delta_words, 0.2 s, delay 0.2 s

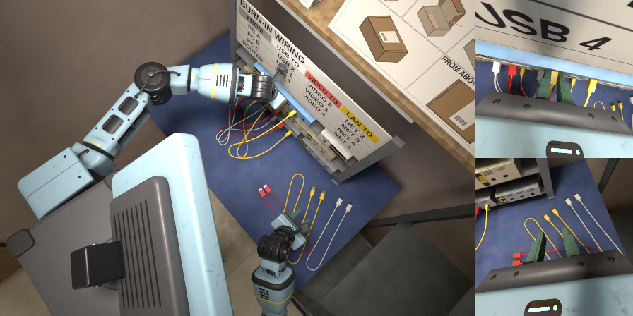R 227 1021 84, 58 65 49, 66 -2 -75, 33. L 151 952 509, 38 87 32, 65 0 -76, 13. Base. Camera 1166, 0 96 28, 100 0 0

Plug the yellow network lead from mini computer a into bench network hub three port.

R right 1 down 1 away 1 tipaway 0 L right 1 up 1 away 2 tipaway 1 tipright 1 close 13 B500500500
